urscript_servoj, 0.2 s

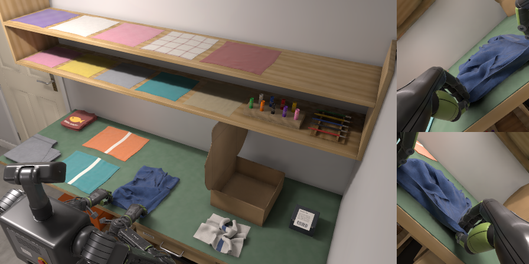R joints 33 29 -77 115 -26 -76 73, 457 -40 27, 49 -2 -87, 86 17 48, 3, tips 16 41 122, 21 59 125, 4 59 125, -13 57 122, -28 59 110. L joints 14 44 -53 123 -23 -58 68, 458 152 32, 50 -2 -87, -86 13 -50, 0, tips 15 -42 122, 21 -55 125, 4 -57 125, -12 -54 122, -29 -56 110. Torso joints 442. Base. Camera -438 -850 1384, 72 38 -58, 46 -89 0
servoj([0.5814, 0.5011, -1.3426, 2.0125, -0.4452, -1.3318, 1.2734]) # right
rq_move(247) # right
set_thumb([0.016, 0.041, 0.122]) # right
set_index([0.021, 0.059, 0.125]) # right
set_middle([0.004, 0.059, 0.125]) # right
set_ring([-0.013, 0.057, 0.122]) # right
set_little([-0.028, 0.059, 0.110]) # right
servoj([0.2522, 0.7715, -0.9259, 2.1415, -0.4098, -1.0146, 1.1908]) # left
rq_move(255) # left
set_thumb([0.015, -0.042, 0.122]) # left
set_index([0.021, -0.055, 0.125]) # left
set_middle([0.004, -0.057, 0.125]) # left
set_ring([-0.012, -0.054, 0.122]) # left
set_little([-0.029, -0.056, 0.110]) # left
set_torso([0.442])
set_base([0.000, 0.000, 0.0000])

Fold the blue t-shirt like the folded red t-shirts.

servoj([0.5747, 0.5038, -1.3445, 2.0273, -0.4510, -1.3425, 1.2708]) # right
rq_move(170) # right
set_thumb([0.015, 0.023, 0.125]) # right
set_index([0.021, 0.071, 0.125]) # right
set_middle([0.004, 0.071, 0.125]) # right
set_ring([-0.012, 0.068, 0.122]) # right
set_little([-0.027, 0.071, 0.109]) # right
servoj([0.2423, 0.7760, -0.9249, 2.1553, -0.4161, -1.0217, 1.1917]) # left
rq_move(176) # left
set_thumb([0.015, -0.023, 0.124]) # left
set_index([0.021, -0.069, 0.125]) # left
set_middle([0.004, -0.070, 0.125]) # left
set_ring([-0.012, -0.068, 0.122]) # left
set_little([-0.028, -0.070, 0.109]) # left
